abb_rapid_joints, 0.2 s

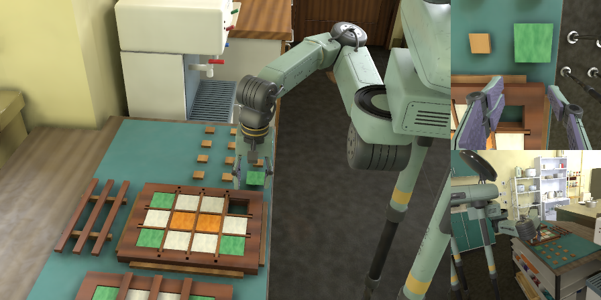R joints 84 99 -77 146 -74 89 -31, 490 -40 827, 0 1 -100, -100 -7 0, 60. Torso joints 584. Base. Camera 401 808 1557, 15 -79 -60, -98 -19 0
MoveAbsJ [83.9,99.2,-77.4,146.3,-74.3,88.8,-30.9], vmax, fine, tool0;
g_MoveTo 59.7;
Set_torso [584.4];
Set_base [0.0,0.0,0.0];

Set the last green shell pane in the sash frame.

MoveAbsJ [92.0,97.0,-77.7,145.3,-75.8,91.2,-40.0], vmax, fine, tool0;
Set_torso [582.6];
Set_base [0.0,-0.2,0.0];
